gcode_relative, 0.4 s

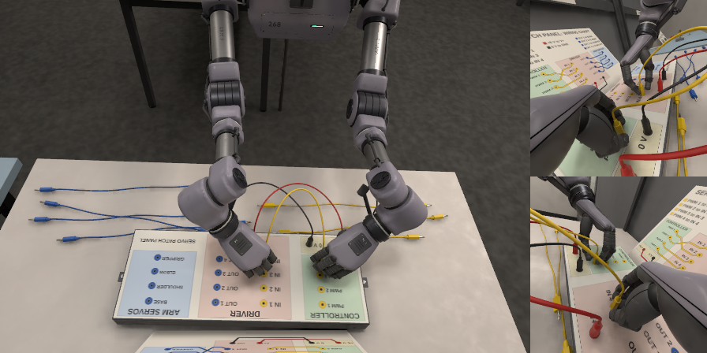R 693 -86 61, -19 21 -96, 70 71 2, 10, tips 14 34 124, 22 66 126, 5 52 122, -11 55 121, -30 57 109. L 690 53 58, -10 -38 -92, -70 68 -20, 15, tips 15 -32 123, 22 -62 125, 5 -62 124, -11 -54 121, -30 -58 110. Base. Camera 1059 -107 839, -61 3 -79, -1 100 4

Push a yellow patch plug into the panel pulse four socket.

T1 G91 G1 X0.1 Y0.3 Z0.5 A0.0 B0.0 C0.0 S24.1
T1 M100 (thumb) 0.5 -1.0 0.0
T1 M100 (index) 0.1 -2.6 -0.5
T1 M100 (middle) 0.0 8.5 1.4
T1 M100 (ring) -0.5 5.9 -0.1
T1 M100 (little) -1.3 4.7 0.0
T2 G91 G1 X0.1 Y-0.2 Z0.8 A0.0 B0.0 C0.0 S20.8
T2 M100 (thumb) 0.0 0.5 1.0
T2 M100 (index) -0.6 0.7 1.1
T2 M100 (middle) 0.0 -0.5 0.9
T2 M100 (ring) -1.1 -6.7 -0.9
T2 M100 (little) -1.0 -5.6 0.0
